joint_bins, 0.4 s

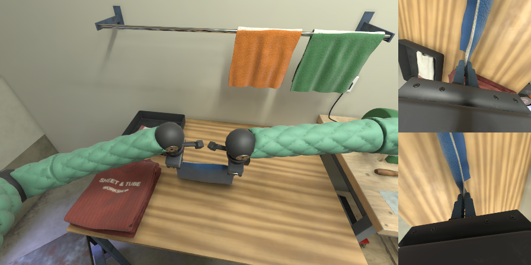R joints 79 47 -99 135 53 -87 9, 582 -128 970, 34 -5 -94, 93 -14 34, 4. L joints 52 40 -68 130 46 -98 -21, 613 77 970, 34 -5 -94, -93 13 -35, 5. Torso joints 765. Base. Head 0 41. Camera 148 0 1531, 75 0 -66, 0 -100 0

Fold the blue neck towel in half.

114 123 113 143 89 117 152 0 111 137 115 147 92 136 140 15 129 128 128 128 128 128
